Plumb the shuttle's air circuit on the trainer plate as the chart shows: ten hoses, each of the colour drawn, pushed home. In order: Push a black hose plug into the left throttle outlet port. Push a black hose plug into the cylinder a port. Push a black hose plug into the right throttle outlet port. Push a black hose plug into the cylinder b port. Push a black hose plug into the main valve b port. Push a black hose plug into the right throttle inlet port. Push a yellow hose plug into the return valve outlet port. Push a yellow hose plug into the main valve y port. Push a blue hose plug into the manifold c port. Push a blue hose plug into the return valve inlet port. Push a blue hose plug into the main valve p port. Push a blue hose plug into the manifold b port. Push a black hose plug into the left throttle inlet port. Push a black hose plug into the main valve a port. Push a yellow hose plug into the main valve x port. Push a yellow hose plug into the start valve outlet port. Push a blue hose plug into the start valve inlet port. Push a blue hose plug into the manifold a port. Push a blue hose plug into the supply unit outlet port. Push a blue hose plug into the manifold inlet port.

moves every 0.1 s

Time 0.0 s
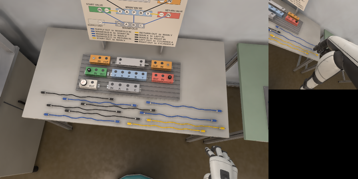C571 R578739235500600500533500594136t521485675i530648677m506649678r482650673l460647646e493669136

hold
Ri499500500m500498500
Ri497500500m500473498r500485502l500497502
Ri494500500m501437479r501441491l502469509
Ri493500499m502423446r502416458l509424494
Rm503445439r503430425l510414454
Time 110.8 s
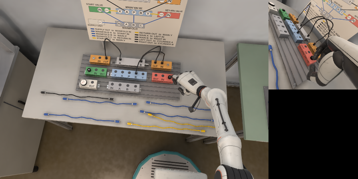C571 R564782349486597520446476581007t524546654i525588657m509562605r486557594l470555585e577674226

R484506491495508504500
R476509486493512505500
R471511483492515506500
R467512477492518508500
R468513473492521508500
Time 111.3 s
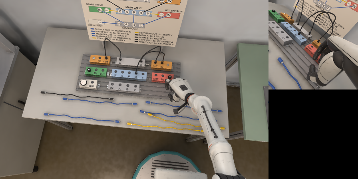C571 R549788340477597511474483595007t524546654i525588657m509562605r486557594l470555585e572672221

R471513468492522508500
R474512465493522508500
R479511461493522507500
R483511457493522507500
R489509459493522504500
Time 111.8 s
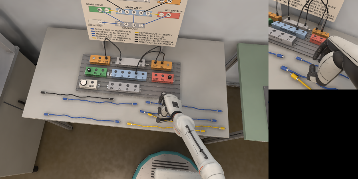C571 R536794319468594510519496598007t524546654i525588657m509562605r486557594l470555585e569668205

R494509461493521502500
R498509467494514502500
R500509474495507503500
R501506487
R500504496499500501500
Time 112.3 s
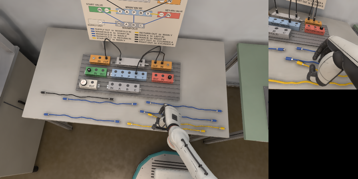C571 R535796306466593510538504592007t524546654i525588657m509562605r486557594l470555585e571668193

hold
hold
R498500501500499499500
R495501502501500498500
R493502502501500497500
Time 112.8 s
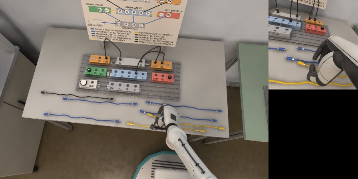C571 R533798307467594511538503592007t524546654i525588657m509562605r486557594l470555585e570668195

R492503503502500496500
R491504503504500496500
R489504503505499497500
R489504503506499498500
R489503504507499499500
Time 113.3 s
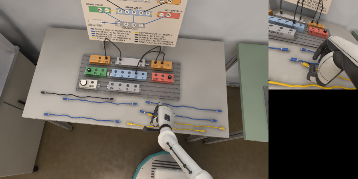C571 R528800309473595518537493593007t524546654i525588657m509562605r486557594l470555585e568668201

R490503503507499500500
R492503502506499501500
R494505501504499501500
R496507501503499501500
R498509500
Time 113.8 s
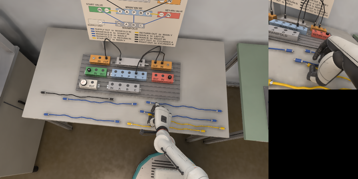C571 R524803311472593525535485592007t524546654i525588657m509562605r486557594l470555585e565669206

R500511499500500501500
R501510500
R501509501
R501505503499500501500
R502502503498500501500
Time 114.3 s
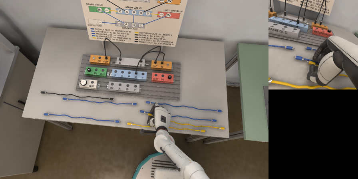C571 R524808312471593524535487593007t524546654i525588657m509562605r486557594l470555585e562670211

R503501502495501501500
R502502501493501501500
R501503501492500503500
R501504501492500504500
R501504501493500503500t499499502
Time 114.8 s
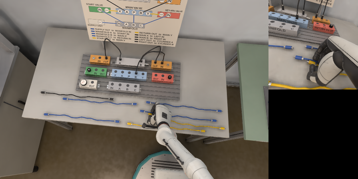C571 R524809312467593512537501593007t525546654i525587656m509562605r486557594l470555585e563670212

R501504499495499502500
Rt500501501i500499501
R500504498t500504500i500497501
hold
Rt499504500i500497501
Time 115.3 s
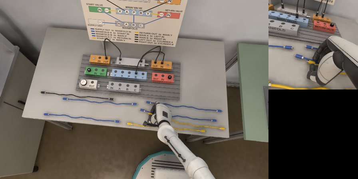C571 R524808312465593510536504593003t525548654i526585656m509562605r486557594l470555585e563670212

Rt499498500i500496501
hold
Ri500496501
Ri500496500
Ri500496500
Ri500496500
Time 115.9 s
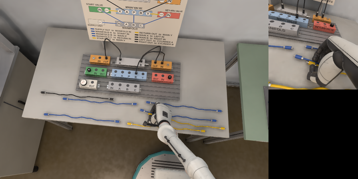C571 R524808312465593510536504593004t524546654i526582656m509561605r486557594l470555585e563670212

hold
Ri500496500
hold
Rt501506499i501497499r500500499l501500499
Rt501515495i502489494m500500496r500500496l501501497
Rt503523490i504481489l501501496
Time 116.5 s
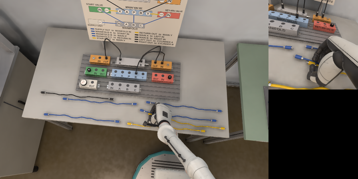C571 R524808312465593510536504593002t525548654i526581656m509562604r486557593l470555584e563670212

Rt503524489i504479488m500500495r500500496l501501496
Rm500500495r500500496l501501496
Rt502518491i503483491m500500496r500500496
Rm500500496r500501496l500501497
Ri503483491m500500496r500501496l500501497
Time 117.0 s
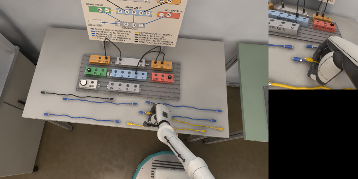C571 R524809312465593509536504593000t525554652i528576654m509562597r486558586l470557578e563670213

Rt502519491i503482490m500500496r500501496l500501497
Rm500500496r500501496l500501497
R501499499m500501496r499501497l500501497
R501496499r499501497
R500492499t503520490i504481489m500502498r499502498
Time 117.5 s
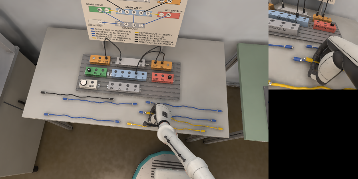C571 R524809312465593509536505593000t525554653i527576654m509563590r486559581l469559573e564670212

R500487500t502516492i503484492m500502498r500502498l500501499
R501484500t501512495i502488495m500501497r500502498l500501498
R501482502501499499500t501509496i502490496m500501498r500502498
R501484511503494492500t501512495i502488495
R502486522505488485500t502515493i503486493m500500501r500501500l500500501
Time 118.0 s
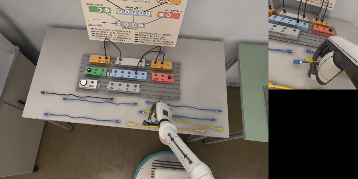C571 R524800314470595510533501594000t525554654i527576655m509565587r486562578l469560571e566669207

R502489529506485481500t502517492i503483491
R502491529507485480500t502520490i502481489r500500501
R501491529508485479500t502522488i501480487m500500501
R501490530508486479500l501499500
R502491530508487479500i504480488
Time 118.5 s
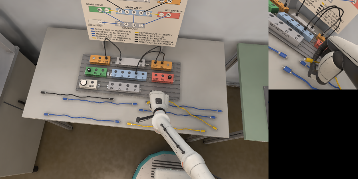C571 R527796330503599517502483599000t525554653i527575655m509564589r486562579l468560572e561671215

R502492530508486478500
R502492529507487478500
R502492529507487478500
R502492529507488477500
R503493530507488477500
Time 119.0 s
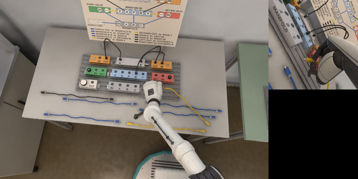C571 R530791348538587532470479593000t525554653i527575655m509564589r486562579l468559572e555674226

R502493530506489477500
R503493530506489476500
R503494530507489476500
R504495530507490477500
R503495527506492479500
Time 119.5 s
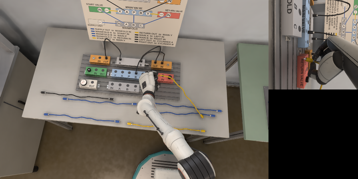C571 R533787366563560549445490583000t525554653i527575655m509564589r486562579l468559572e549681237

R503495523505493481500
R503496518504495485500
R503497513503496490500
R502498506502497495500t502520490i503481489
Rt502518492i503483491
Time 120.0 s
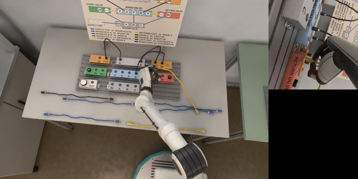C571 R535785375571541557438500578000t525554653i527575655m509564589r486562579l468559572e546686244

R500498499t501514494i502487493m500500498r499501498l500501499
R500498499501500500500t501509496i501491496
Rm500500499r499500499
Rt501510496m500500501l501500501
Rr500499501
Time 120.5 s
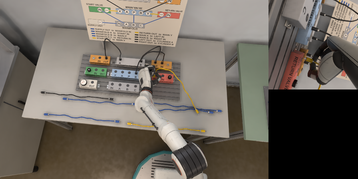C571 R535785375571540557437500578000t525553654i527576656m509564587r485562578l468560571e546686244

Rl501499501
R502499499
R503499499
Rm500500501
hold
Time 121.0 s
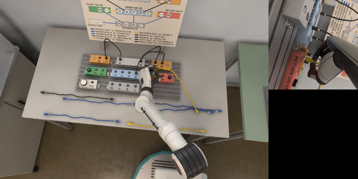C571 R535785375571540557437500578000t525553654i527576656m509564589r485561579l468559572e546686244

hold
R501493499
R501487499
R501484499
R501484499
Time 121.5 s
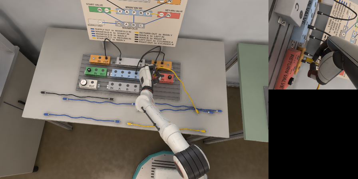C571 R535781375571540557437499578000t525553654i527576656m509564589r485561579l468559572e547684242

R501483499i502490495
R501482499
R501483499
R500483499
R500483498
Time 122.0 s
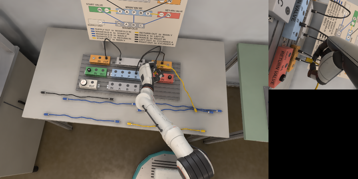C571 R535771375571540557437500578000t525553654i527576656m509564589r485561579l468559572e549681238

R499486495499501502500
R496493487498503506500
R492502478498504510500
R488510468497506515500
R485516460495508519500t501513494i501488494
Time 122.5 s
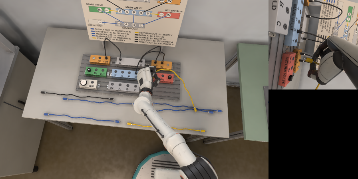C571 R530773364566556551444492582000t525553654i527575656m509564589r485561579l468559572e551678231

R481518456494510522500t501512494i501489494
R479520453493511524500t502514493i503487493
R478520453492512524500t502517492i503485492
R478520455491512524500t502519490i502483490
R477520457491511524500t502521489i500482489
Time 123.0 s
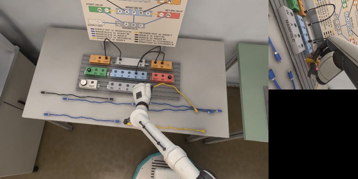C571 R517785338542585531468482593000t525554654i528575655m509564589r485561579l468559572e553673221

R477519461491511524500t503523487i503480487
R475519463489511524500t503523488
R474518466489510524500i504480488
R473518471489510525500
R472515477489509525500
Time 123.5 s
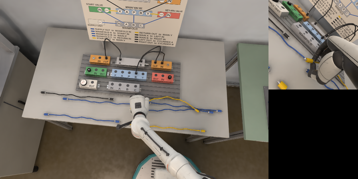C571 R500796319503599510493490599000t524554654i527575655m509564589r485561579l468559572e554672216

R473512485490506523500
R475510492492504522500
R482510497494502516500
R490512499497501509500
R496514500
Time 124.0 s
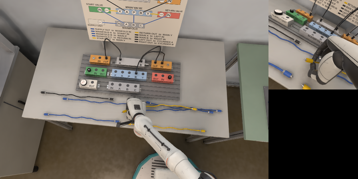C571 R488803316476597501500500600000t524554654i527575655m509564589r485561579l468559572e553673219

R500514499
R501511499500500501500t503521489i503482489
R501507499t502517492i502485492m500500498r500501499l501501499
Rt502512494i502489495m500501497r500502498l500501499
R501500500t501510495i500491496m500500498r500501499
